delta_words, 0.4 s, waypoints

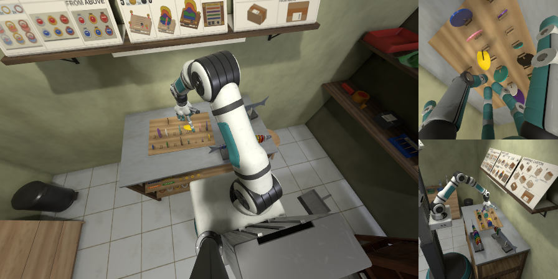R -158 726 601, -2 100 9, -98 -1 -21, 13, tips 0 -15 147, 112 -37 129, 9 12 147, -9 12 147, -112 -37 129. Base. Head -14 59. Camera 897, 0 86 51, 100 0 0

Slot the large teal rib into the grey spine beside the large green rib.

R left 55 down 41 near 15 cw 1 close 1t500500500i500500500m500500500r500500500l501501500 B500500500
